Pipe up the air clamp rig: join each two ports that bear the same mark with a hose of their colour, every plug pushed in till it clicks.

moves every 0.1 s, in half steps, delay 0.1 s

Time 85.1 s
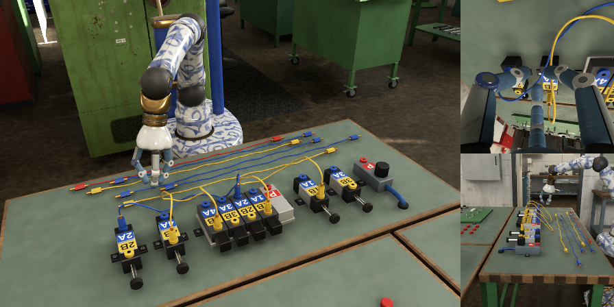C532 R446644452486596476597509477023t500481646i516510647m483509646e468571547

R486530550511474540500
R487532546511474540500
R488532542513474542500
R489534539511474542500
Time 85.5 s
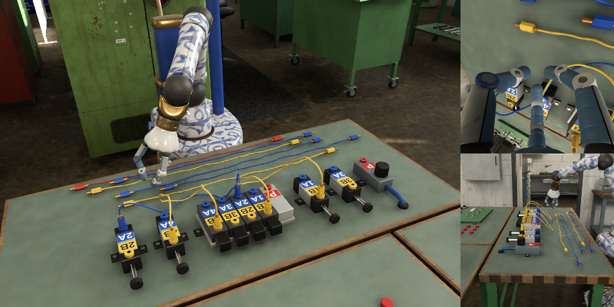C532 R443649462465591478594534495023t500481646i516510647m483509646e473568554

R489534530511474540500
R488532524512474538500
R492528517509478533500
R493522511506484528500
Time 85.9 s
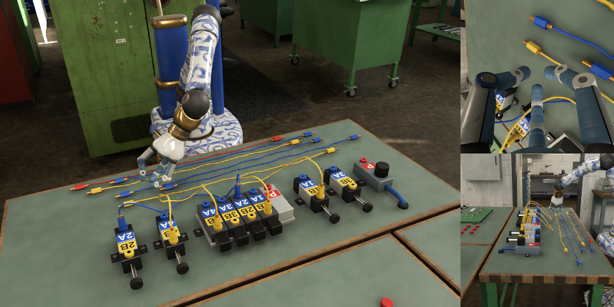C532 R439657470442578475576562518023t500481646i516510647m483509646e480568557

R495518505504490517500
R496516501504494509500
R496508501501498504500
hold
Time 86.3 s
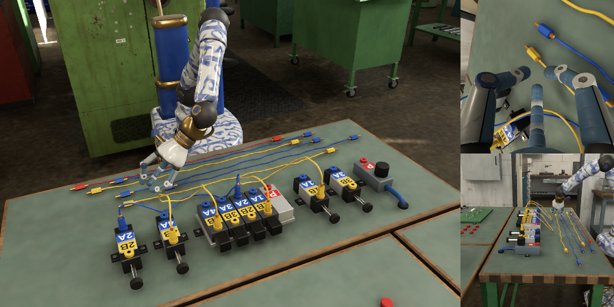C532 R437661471434570472565571527023t500481646i516510647m483509646e485570556

hold
R479510491
R459520482500502500500
R453530481
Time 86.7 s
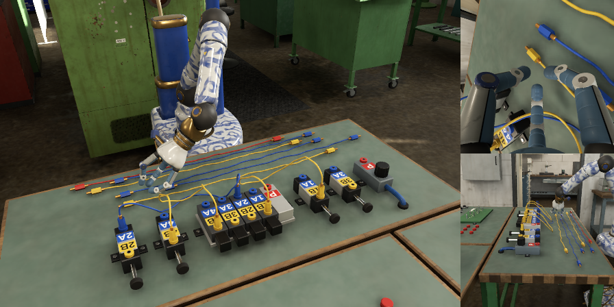C532 R436662471434570472564572527023t500481646i516510647m483509646e485571554

R462536485500502502500
R476534490
R485528494
R492520498
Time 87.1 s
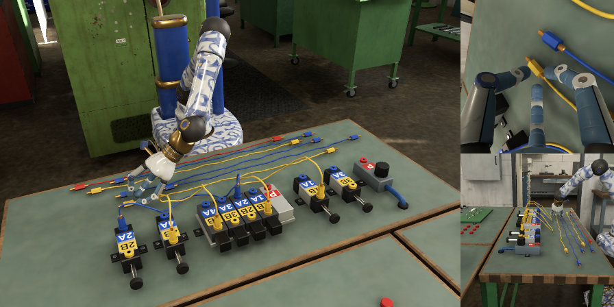C532 R428669467433569473564572526023t500481646i516510647m483509646e486576547

R494514499
hold
Rm500503501
Ri501504501
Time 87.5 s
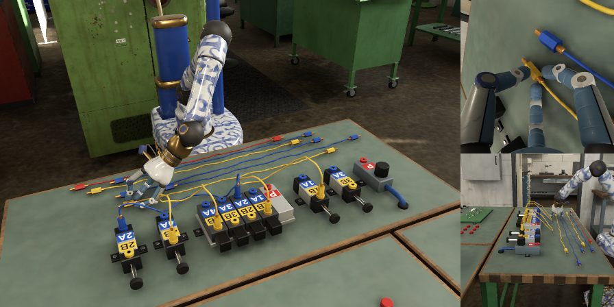C532 R426671467433569473564572526020t500481646i515506646m484507645e486577545

Ri502505501m500504502
Rt500502500i490497499m510497500
R498504500i484494493m515495494
Ri486495494m513496495
Ri491498496m507500497
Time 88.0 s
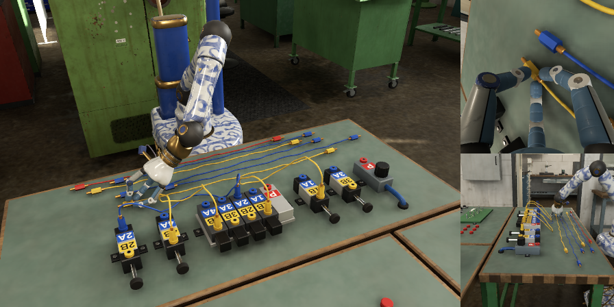C532 R426672467433569473564572526010t500482646i510504645m490504645e486577545

Ri492500497m507502498
hold
Ri492499496
hold
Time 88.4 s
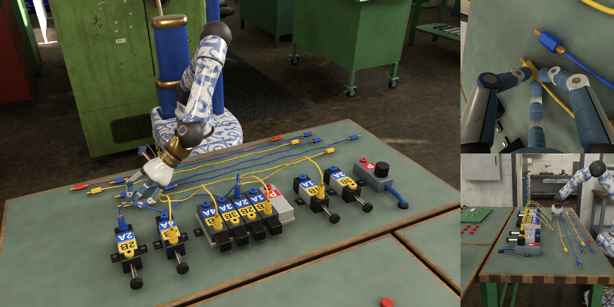C532 R426672467433569473564572526009t500483646i509504645m490504645e486578545

hold
hold
R500486500
R500470500500500498500
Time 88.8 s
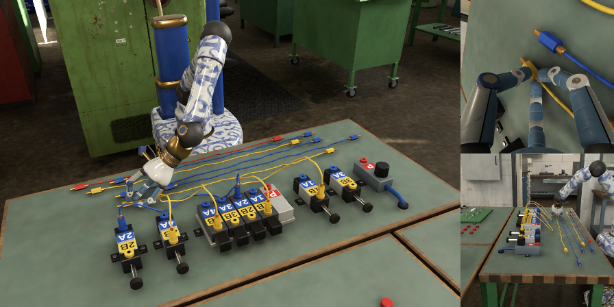C532 R426672467433569473564572526009t500483646i509503644m490504645e486578545

R502450500499504494500
R505436497497508487500
R514416491495512476500
R524402485496518466500
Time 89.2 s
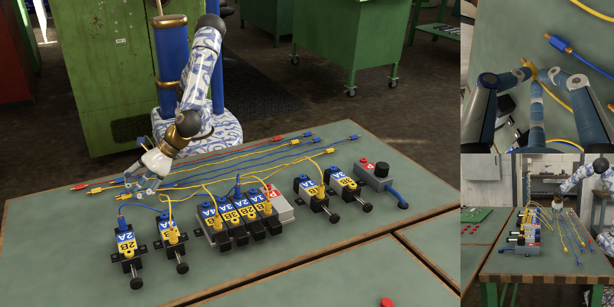C532 R427662467435572474568569523010t500483646i509503644m490505646e481572550

R537398480495520460500
R549404472494522455500
R561410467494522455500
R570418465494522455500
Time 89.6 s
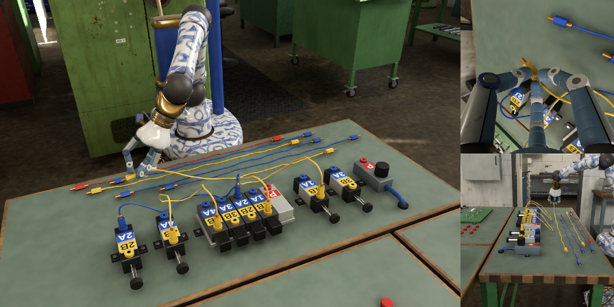C532 R435642463454586479587549510010t500483646i509503644m490505646e471567555

R577430460494522455500
R582440457494522455500
R587452454494522455500
R588464455494522455500
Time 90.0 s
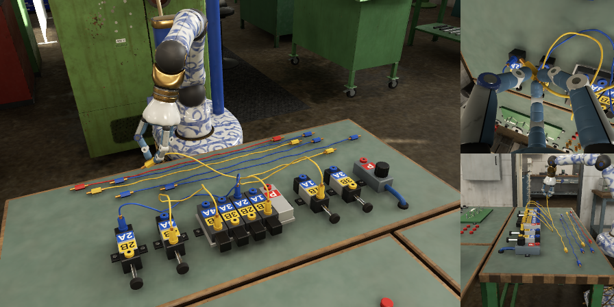C532 R452627455480596480598519493010t500483646i509503644m490505646e469570549

R588476455492522455500
R588488455492522455500
R586502456492522455500
R582514457492522455500
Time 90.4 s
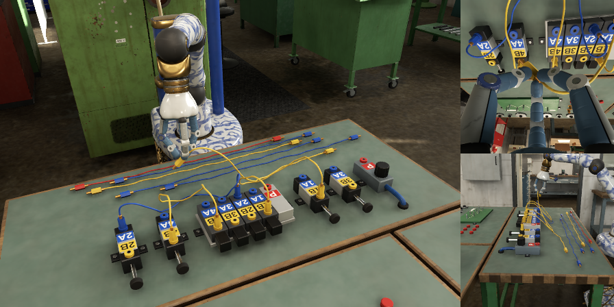C532 R471620446507597477597487477010t500483646i509503644m490505646e468576540

R575528462494522455500e504506493
R567542466494522454500e502500500
R558560470492522453500
R547572476492522455500
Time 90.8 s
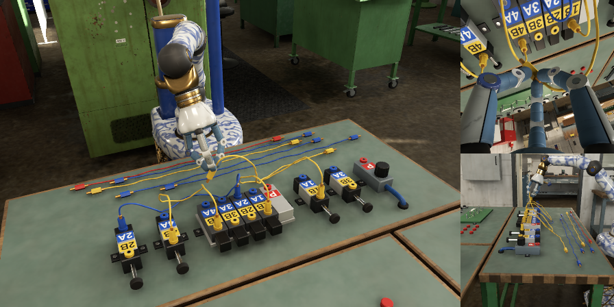C532 R488625437533589470583457464010t500483646i509503644m490505646e468577538

R532572485494518464500
R519568490495514470500
R510556494496510481500
R502546499498508489500
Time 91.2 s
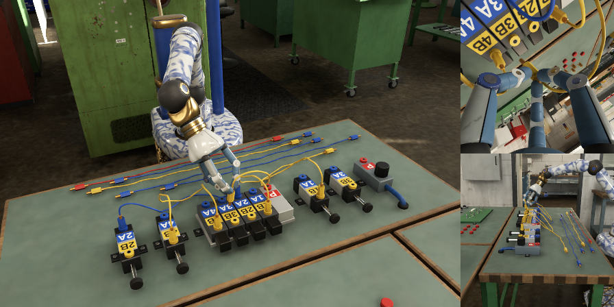C532 R496639433551576460563435457010t500483646i509503644m490505646e465576539

R502534500
R500524500
hold
R500504500
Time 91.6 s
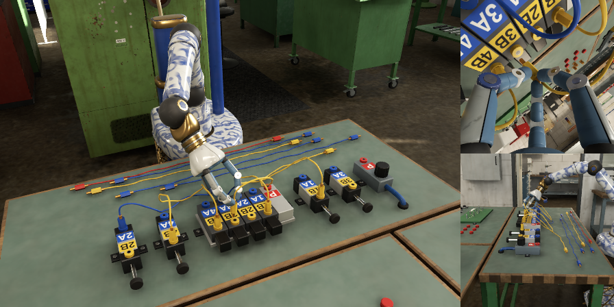C532 R497646433553573458558432455010t500483646i509503644m490505646e464577538

hold
hold
R499504506504500493500
R498508508505500489500
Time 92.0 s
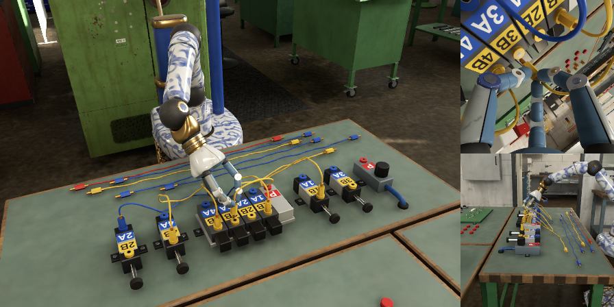C532 R497647433554573458558432455010t500483646i509503644m490505646e464577538

R499510504504500491500
R502508499
R501508496
R501508494
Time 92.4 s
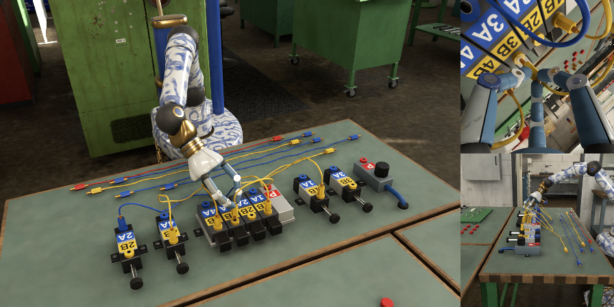C532 R497649434558571460554430453010t500483646i509503644m490505646e462578536

R501508496
R500508500
hold
hold
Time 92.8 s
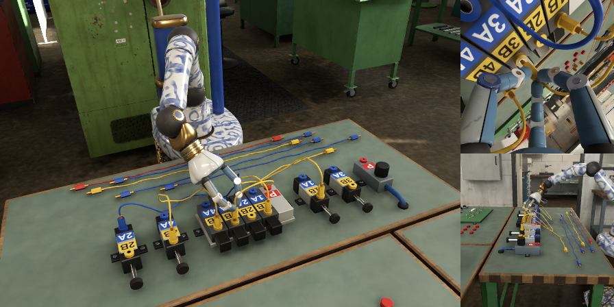C532 R497650433558571460554430453010t500483646i509504644m490506646e462579535

hold
hold
R500510500
R498520501
R497524503
